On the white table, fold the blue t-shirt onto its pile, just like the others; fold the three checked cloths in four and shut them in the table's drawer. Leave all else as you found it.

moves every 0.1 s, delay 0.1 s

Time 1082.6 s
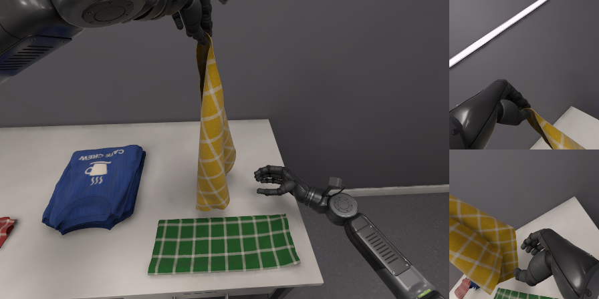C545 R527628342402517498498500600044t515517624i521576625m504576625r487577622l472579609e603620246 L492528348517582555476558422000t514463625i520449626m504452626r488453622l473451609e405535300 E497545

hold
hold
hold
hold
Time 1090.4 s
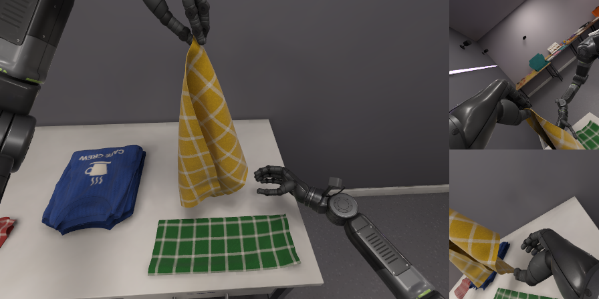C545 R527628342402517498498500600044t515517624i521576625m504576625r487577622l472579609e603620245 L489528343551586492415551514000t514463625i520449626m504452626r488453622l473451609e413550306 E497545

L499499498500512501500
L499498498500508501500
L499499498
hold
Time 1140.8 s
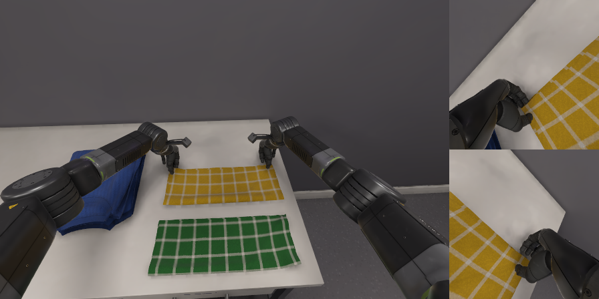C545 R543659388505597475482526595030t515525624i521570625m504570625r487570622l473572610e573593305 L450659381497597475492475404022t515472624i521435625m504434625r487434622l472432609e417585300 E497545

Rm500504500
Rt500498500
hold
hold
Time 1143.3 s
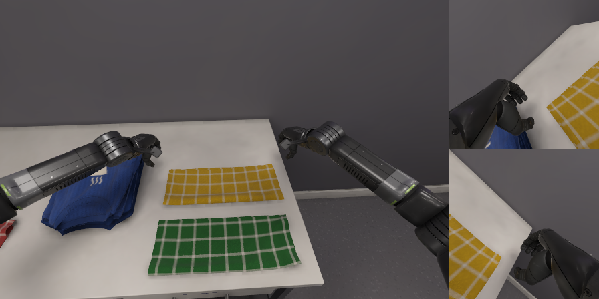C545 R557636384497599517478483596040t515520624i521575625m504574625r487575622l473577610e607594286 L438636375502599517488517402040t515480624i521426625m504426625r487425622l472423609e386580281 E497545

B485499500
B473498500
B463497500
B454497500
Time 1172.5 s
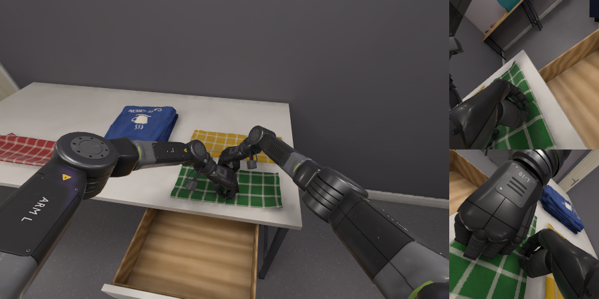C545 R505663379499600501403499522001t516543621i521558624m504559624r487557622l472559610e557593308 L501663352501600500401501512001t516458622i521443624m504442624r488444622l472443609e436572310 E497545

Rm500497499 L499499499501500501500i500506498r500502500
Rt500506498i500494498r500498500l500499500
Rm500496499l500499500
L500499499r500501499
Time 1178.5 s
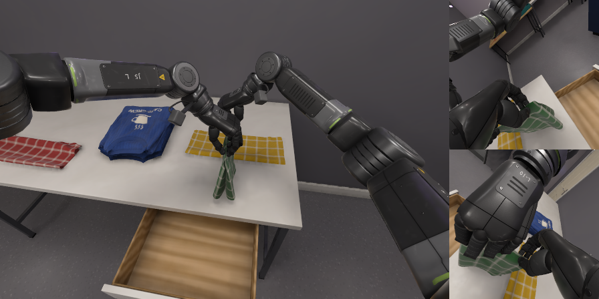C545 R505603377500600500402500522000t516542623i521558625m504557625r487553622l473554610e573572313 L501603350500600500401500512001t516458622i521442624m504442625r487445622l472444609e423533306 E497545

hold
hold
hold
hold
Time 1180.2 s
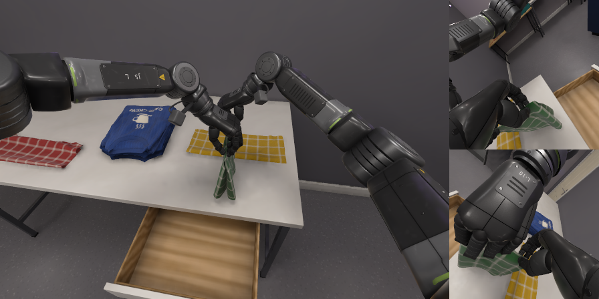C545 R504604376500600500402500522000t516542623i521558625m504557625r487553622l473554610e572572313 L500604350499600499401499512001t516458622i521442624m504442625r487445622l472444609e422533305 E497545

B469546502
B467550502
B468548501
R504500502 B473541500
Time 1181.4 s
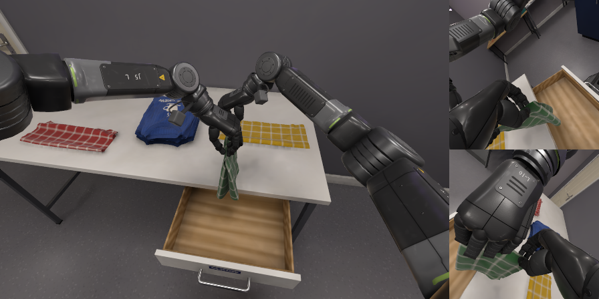C545 R505604377500600500402500522000t516542622i521558625m504557625r487553622l473554610e572572313 L500604350500600500401500512001t516458622i521442624m504442625r487445622l472444609e422533305 E497545

hold
hold
hold
hold
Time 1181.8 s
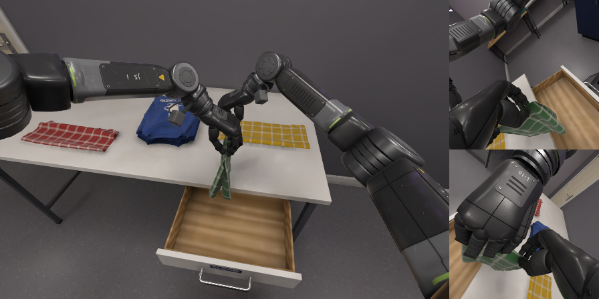C545 R505603377500600500403500522000t516542623i521558625m504557625r487553622l473554610e573572314 L501603351500600500401500512001t516458622i521442624m504442625r487445622l472444609e423533306 E497545

hold
hold
hold
hold
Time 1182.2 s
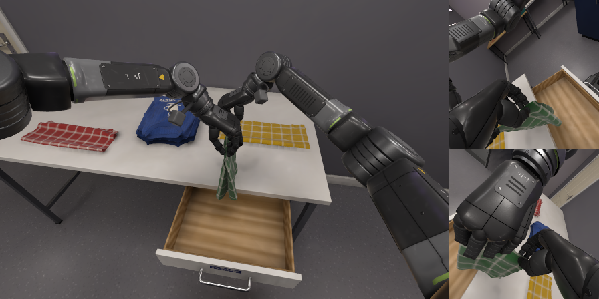C545 R505603377500600500403500522000t516542623i521558625m504557625r487553622l473554610e573572313 L501603350500600500401500512001t516458622i521442624m504442625r487445622l472444609e423533306 E497545

hold
hold
hold
hold
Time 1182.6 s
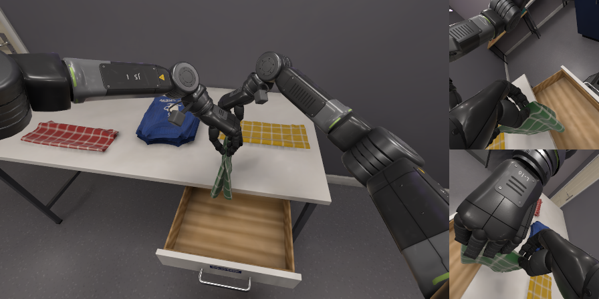C545 R505603377500600500403500522000t516542623i521558625m504557625r487553622l473554610e573572313 L501603350500600500401500512001t516458622i521442624m504442625r487445622l472444609e423533306 E497545

hold
hold
hold
hold
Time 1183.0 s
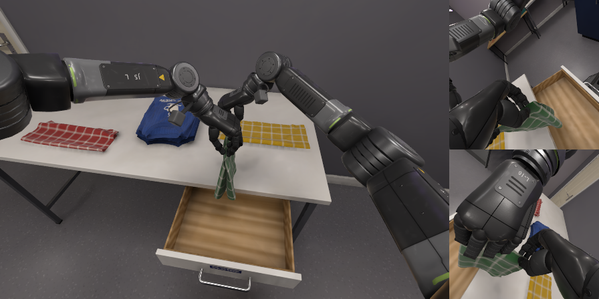C545 R505603377500600500403500522000t516542623i521558625m504557625r487553622l473554610e573572313 L501603350500600500401500512001t516458622i521442624m504442625r487445622l472444609e423533306 E497545

hold
hold
hold
hold
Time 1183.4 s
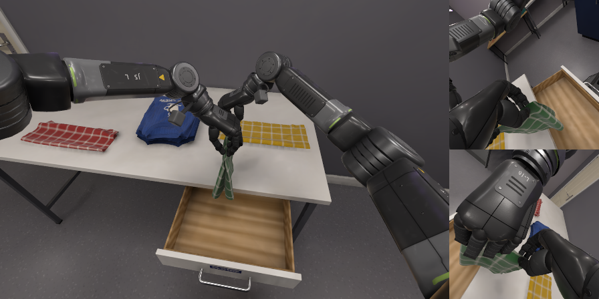C545 R505603377500600500403500522000t516542623i521558625m504557625r487553622l473554610e573572313 L501603350500600500401500512001t516458622i521442624m504442625r487445622l472444609e423533306 E497545

hold
hold
hold
hold
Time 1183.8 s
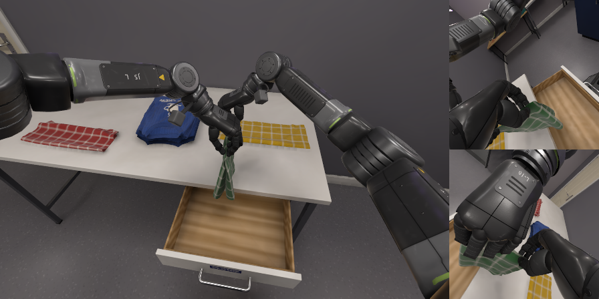C545 R505603377500600500403500522000t516542623i521558625m504557625r487553622l473554610e573572313 L501603350500600500401500512001t516458622i521442624m504442625r487445622l472444609e423533306 E497545

hold
hold
hold
hold
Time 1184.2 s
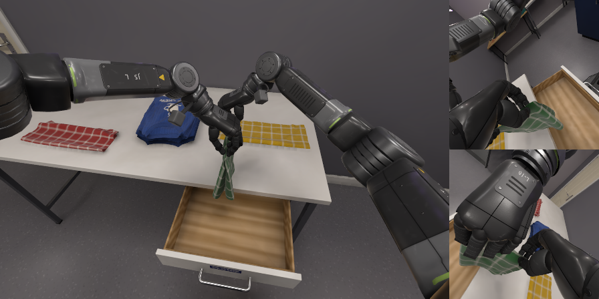C545 R505603377500600500403500522000t516542623i521558625m504557625r487553622l473554610e573572313 L501603350500600500401500512001t516458622i521442624m504442625r487445622l472444609e423533306 E497545

hold
hold
hold
hold
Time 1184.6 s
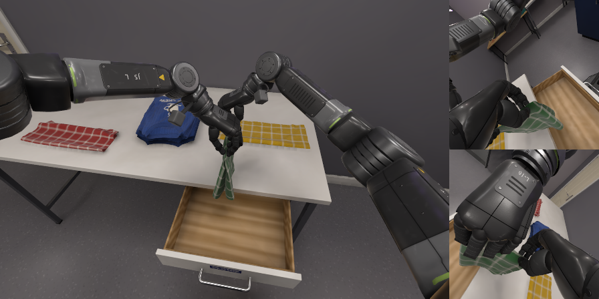C545 R505603377500600500403500522000t516542623i521558625m504557625r487553622l473554610e573572313 L501603350500600500401500512001t516458622i521442624m504442625r487445622l472444609e423533306 E497545

hold
hold
hold
hold
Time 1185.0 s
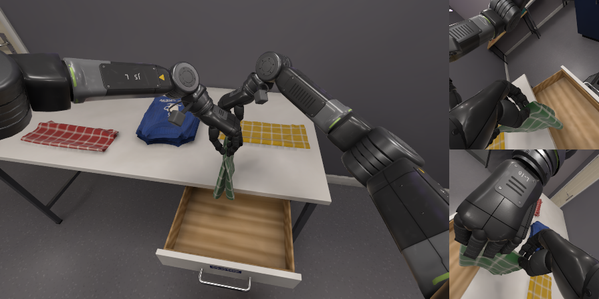C545 R505603377500600500403500522000t516542623i521558625m504557625r487553622l473554610e573572313 L501603350500600500401500512001t516458622i521442624m504442625r487445622l472444609e423533306 E497545

hold
hold
hold
hold
R492500490 L491500490
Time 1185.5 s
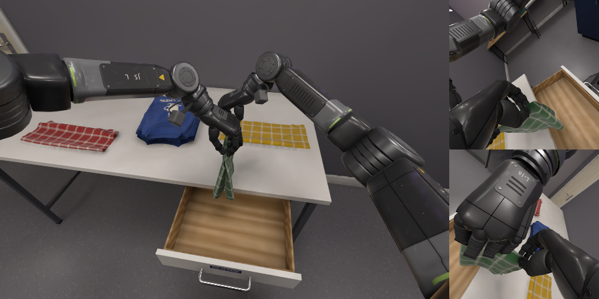C545 R505603377500600500403500522000t516542623i521558625m504557625r487553622l473554610e573572313 L501603350500600500401500512001t516458622i521442624m504442625r487445622l472444609e423533306 E497545

R484501481 L483501481
R478501476 L478501476
R478501476 L478501476
R479502477 L479501477
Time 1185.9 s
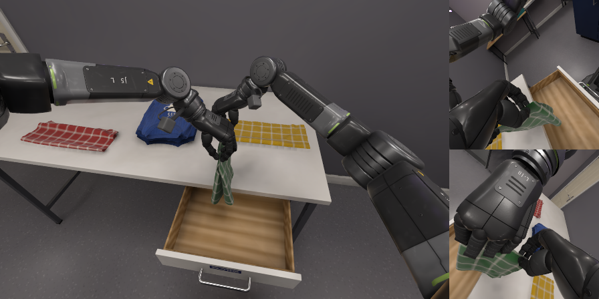C545 R500604371500600500403500522000t516542623i521558625m504557625r487553622l473554610e574574313 L495604345500600500401500512001t516458622i521442624m504442625r487445622l472444609e416531303 E497545

R480502477 L479501478
R480501477 L480502478
R480502477 L480502477
R480503478 L481503478
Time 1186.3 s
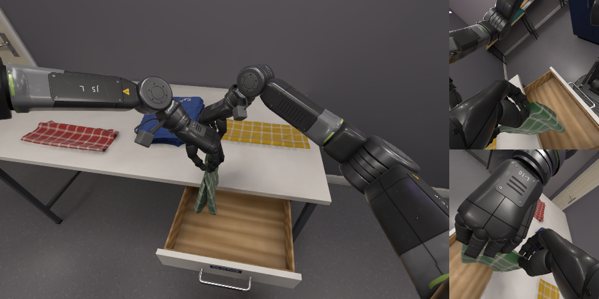C545 R491605363500600500403500522000t516542623i521558625m504557625r487553622l473554610e573576312 L487605336500600500401500512001t516458622i521442624m504442625r487445622l472444609e406529298 E497545

R481504479 L481504479
R483507482 L484508483
R486512486 L485512486
R488516489 L488516489
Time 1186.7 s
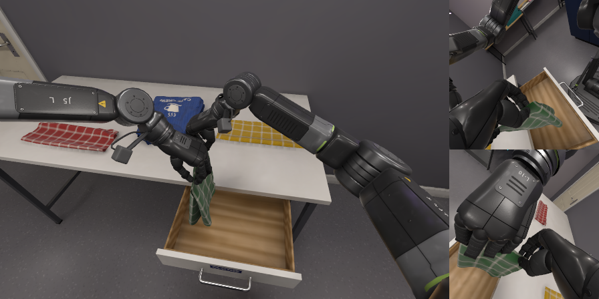C545 R484607355500600500403500522000t516542623i521558625m504557625r487553622l473554610e571579312 L479607328500600500401500512001t516458622i521442624m504442625r487445622l472444609e398528293 E497545

R490518491 L490518491
R490519491 L491519492
R491519492e496507498 L491519492
R492519493 L492520492
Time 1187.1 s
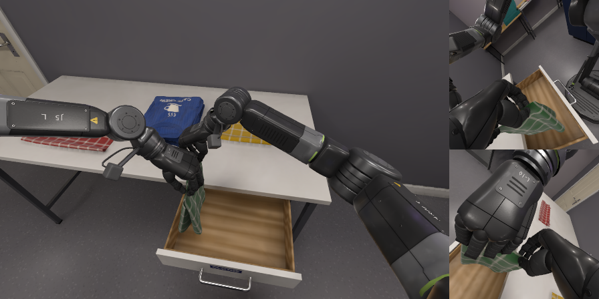C545 R479615351500600500403500522000t516542623i521558625m504557625r487553622l473554610e569583311 L475615325500600500401500512001t516458622i521442624m504442625r487445622l472444609e395532291 E497545

R494520494 L493520493
R496520495 L496520496
R499520497 L498520497
R500521498 L500521498
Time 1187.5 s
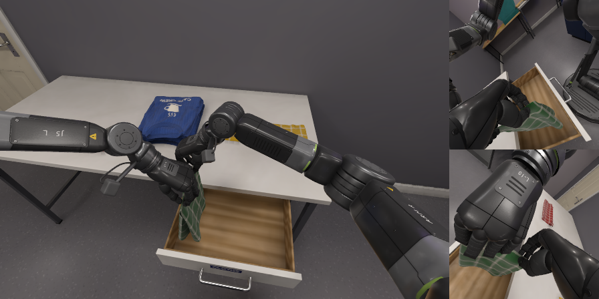C545 R476623349500600500403500522000t516542623i521558625m504557625r487553622l473554610e568586310 L471623323500600500401500512001t516458622i521442624m504442625r487445622l472444609e393536291 E497545

R501520499 L501520499
R501520498 L501520499
R501521498 L501520498
R501521498 L501520498
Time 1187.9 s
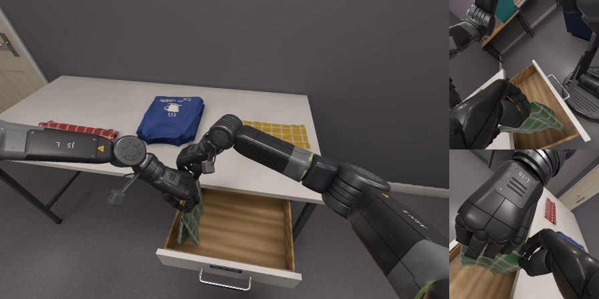C545 R475632349500600500403500522000t516542623i521558625m504557625r487553622l473554610e567591308 L471632322500600500401500512001t516458622i521442624m504442625r487445622l472444609e394541293 E497545

R501519499 L501519498
R501511499500501501500 L501512499500501500500
hold
L501499499
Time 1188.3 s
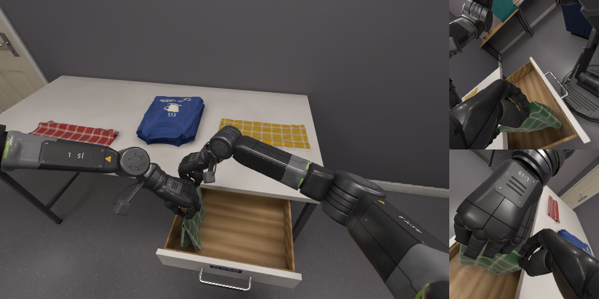C545 R475640348500600500403500523000t516542623i521558625m504557625r487553622l473554610e567594306 L471640322500600500401500513001t516458622i521442624m504442625r487445622l472444609e395546295 E497545

hold
hold
hold
hold
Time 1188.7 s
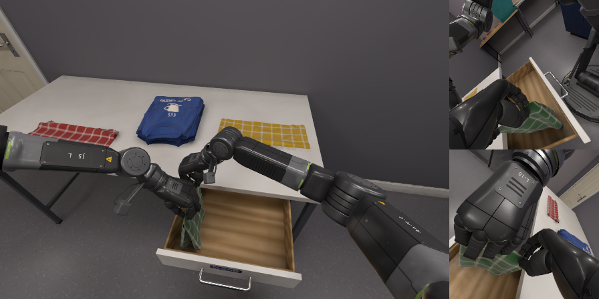C545 R475640348499600500403500523000t516542623i521558625m504557625r487553622l473554610e567595306 L471640322500600500401500513001t516458622i521442624m504442625r487445622l472444609e395546295 E497545

R502499500
hold
hold
hold
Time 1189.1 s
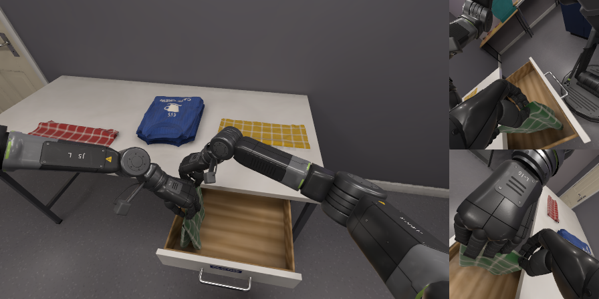C545 R476640348499600500403500523000t516542623i521558625m504557625r487553622l473554610e567595306 L471640322500600500401500513001t516458622i521442624m504442625r487445622l472444609e395546295 E497545

hold
hold
hold
hold
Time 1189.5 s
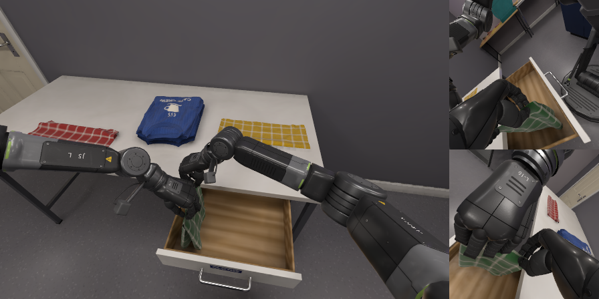C545 R476640348499600500403500523000t516542623i521558625m504557625r487553622l473554610e567595306 L471640322500600500401500513001t516458622i521442624m504442625r487445622l472444609e395546295 E497545

hold
hold
hold
hold
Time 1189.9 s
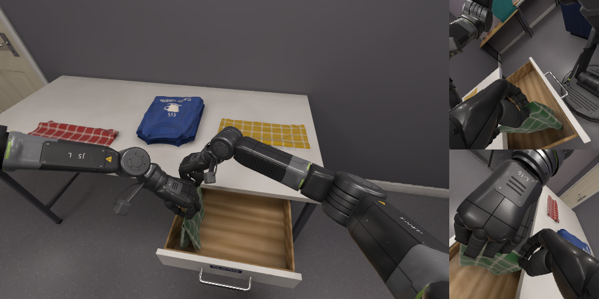C545 R476640348499600500403500523000t516542623i521558625m504557625r487553622l473554610e567595306 L471640322500600500401500513001t516458622i521442624m504442625r487445622l472444609e395546295 E497545

R503504499501500501500 L504505499501500502500
R507510498501500502500 L507510498501500503500
R510513497501500503500 L510513498500500504500e515503511
R511511497501500504500 L512511497500500504500e514504510
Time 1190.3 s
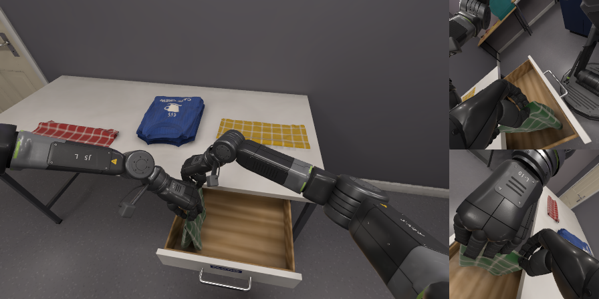C545 R477643348498600501403498523000t516542622i521558625m504557625r487553622l473554610e568596305 L473643322498600500401498513001t516458622i521442624m504442625r487445622l472444609e397546297 E497545

R513509497501500505500 L513509497501500504500e515502510
R515508497501500505500 L514507497501500504500e516501510
R515506497501500504500 L515506496501500504500e517501510
R515506496501500504500 L516506496501500504500e518503510
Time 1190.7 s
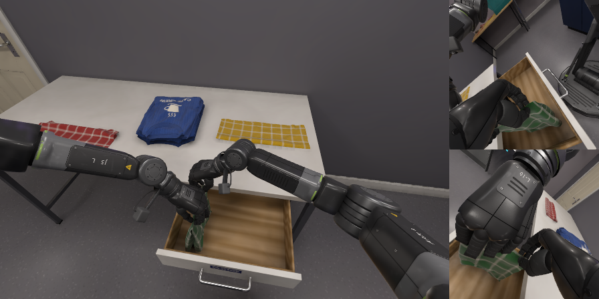C545 R482647347492600502403491523000t516542622i521558625m504557625r487553622l473554610e574600301 L477647321492600501401492513001t516458622i521442624m504442625r487445622l472444609e403547301 E497545

R516506497501500504500 L516506496501500504500e517502509
R516506497501500504500 L516506497501500504500e518505509
R516506497501500504500 L516506497501500505500e519505509
R515506496501500504500 L515505497501500505500
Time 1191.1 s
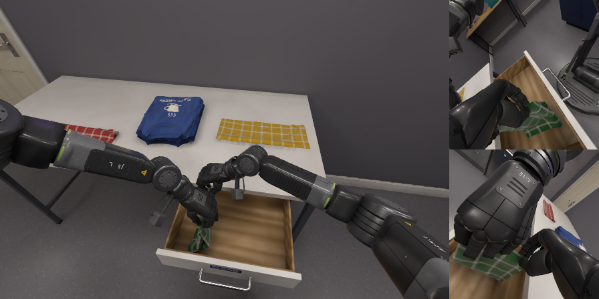C545 R488650347486599503404486523000t516542622i521558625m504557625r487553622l473554610e580602297 L483650320486599502402486513001t516458622i521442624m504442625r487445622l472444609e410548304 E497545

R515506496501500504500 L516505496500500504500
R515507496501500504500 L516506496500500504500
R515507497501500504500 L515507496501500504500
R514507497501500504500 L514507497501500503500e521503506
